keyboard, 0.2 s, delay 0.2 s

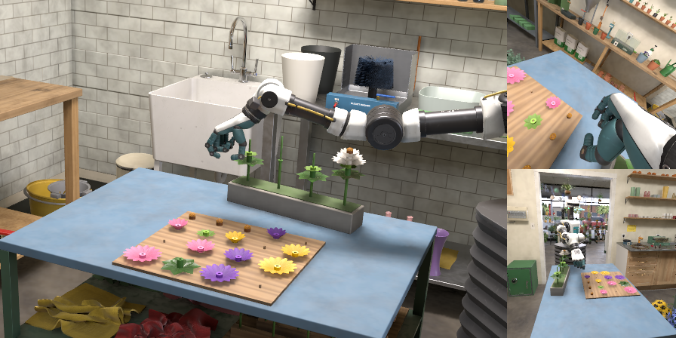R -41 630 1940, -5 98 -19, -97 0 25, 17, tips 17 24 107, 17 68 108, 7 44 74, -10 40 66, -21 39 59. Base. Camera 1702, 2 32 95, 100 -6 0

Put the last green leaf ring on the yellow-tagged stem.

> d8 f37 s35 x4 thumb 0 1 0
